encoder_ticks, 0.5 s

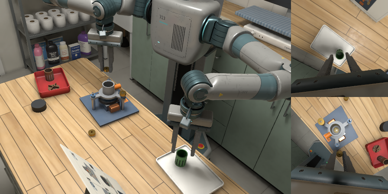R joints 104 29 -85 118 -73 94 -121, 481 -80 128, 0 0 -100, 52 -85 0, 25. L joints 101 58 -93 98 97 -95 68, 602 393 77, -1 0 -100, 46 -89 0, 52. Torso joints 619. Camera 1188 658 777, -63 -47 -62, -63 78 5
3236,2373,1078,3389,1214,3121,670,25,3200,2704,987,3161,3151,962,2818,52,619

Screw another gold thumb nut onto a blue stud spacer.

3215,2325,1112,3339,1200,3157,312,0,3200,2704,987,3161,3151,962,2819,52,619
